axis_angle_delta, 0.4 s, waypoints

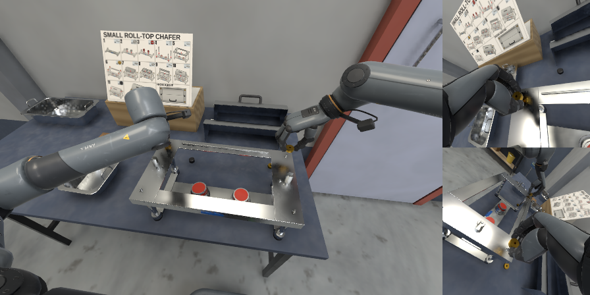R 527 -159 225, 1 1 -100, 4 100 1, 17, tips 17 31 123, 25 67 125, 6 63 124, -14 43 56. L 544 250 195, -1 1 -100, -89 -46 1, 17, tips 17 -31 123, 25 -65 124, 6 -65 124, -14 -43 56. Base. Camera 131 9 603, 70 8 -71, 12 -99 0

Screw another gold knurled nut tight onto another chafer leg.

right position: 0.0 0.0 0.0; gripper: 0.3; thumb: 0.1 0.9 -0.2; index: 0.0 -0.7 -0.2; middle: 0.0 -0.3 0.0; ring: 0.0 0.0 0.0
left position: 0.0 0.0 -0.3; rotation: -0.73 0.69 -0.01 0.4; gripper: 0.3; thumb: 0.1 -1.2 -0.3; index: -0.1 0.7 -0.2; middle: 0.0 0.5 -0.2; ring: 0.0 0.0 0.0
base: 0.0 0.0 0.0
